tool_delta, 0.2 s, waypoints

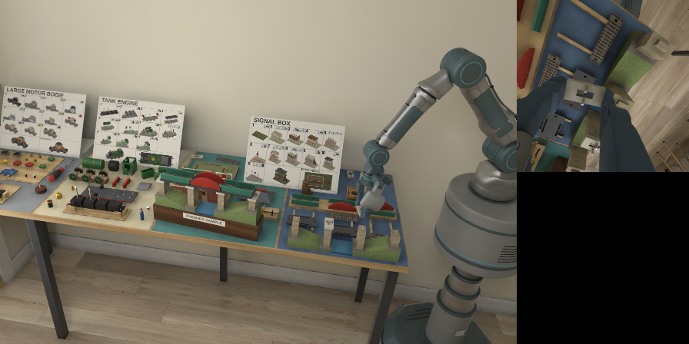R 436 969 1339, 0 100 -5, 5 -5 -100, 57. Base. Camera 1102, 3 52 86, 100 -5 0

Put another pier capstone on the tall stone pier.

R481567497498498523490 B501500500
